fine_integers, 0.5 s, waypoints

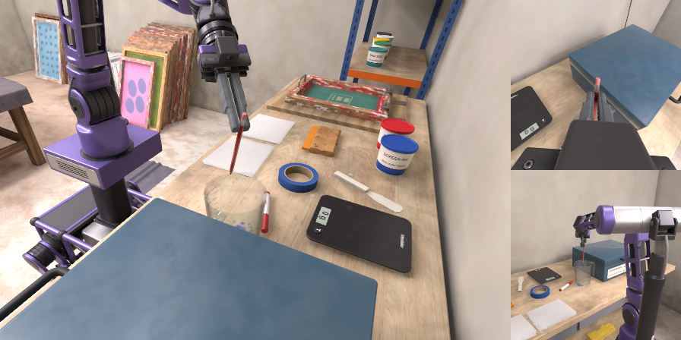R 576 -175 292, 56 -57 -60, -71 -70 1, 5. Camera 763 -552 493, -31 76 -57, 91 41 5
57620,-17518,29216,23374,-9753,11676,533

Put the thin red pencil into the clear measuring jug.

59239,-18882,29174,22714,-9587,12378,0
